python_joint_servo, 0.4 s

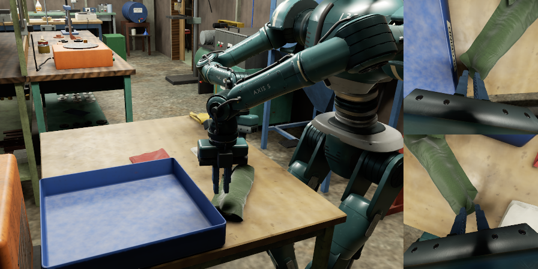R joints 54 34 -79 119 55 -86 53, 356 -65 68, 11 14 -98, 47 -88 -7, 21. L joints 97 18 -125 83 104 -58 -52, 494 93 74, -2 -3 -100, -94 35 1, 13. Torso joints 434. Base. Camera 891 757 518, -43 -83 -37, -89 45 2
right.servo_j([0.948, 0.594, -1.381, 2.083, 0.953, -1.509, 0.929])
right.gripper.move(0.021)
left.servo_j([1.690, 0.319, -2.177, 1.446, 1.816, -1.017, -0.908])
left.gripper.move(0.013)
torso.move(0.434)
base.move(0.000, 0.000, 0.000)

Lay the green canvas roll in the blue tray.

right.servo_j([1.007, 0.522, -1.418, 2.037, 1.041, -1.591, 0.774])
left.servo_j([1.705, 0.360, -2.176, 1.505, 1.765, -1.028, -1.068])
